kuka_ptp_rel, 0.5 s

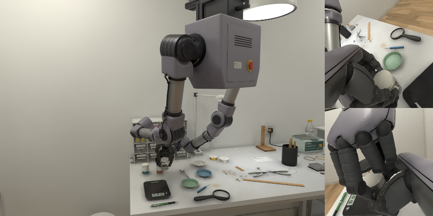R joints 12 -5 41 -115 76 120, 350 46 863, -59 58 -56, 66 75 7, 38, tips 13 19 124, 23 71 125, 5 74 126, -12 42 56, -28 39 51. L joints 11 -7 75 -158 110 54, 354 44 897, -2 1 -100, 67 74 -1, 35, tips 18 -23 124, 23 -75 126, 5 -71 125, -12 -43 55, -28 -40 51. Torso joints 623. Base. Camera -511 743 1332, 77 -62 -13, -63 -78 -3

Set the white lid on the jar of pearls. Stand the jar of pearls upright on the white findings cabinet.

R: PTP_REL {A1 0.40, A2 -0.06, A3 -0.68, A4 -0.10, A5 0.29, A6 -0.15}
R: GRIP(23.4)
L: PTP_REL {A1 0.21, A2 -0.16, A3 -0.14, A4 -0.62, A5 0.40, A6 -1.22}
L: GRIP(20.5)
L: SET_thumb({thumb_x -1.3, thumb_y 0.5, thumb_z 0.9})
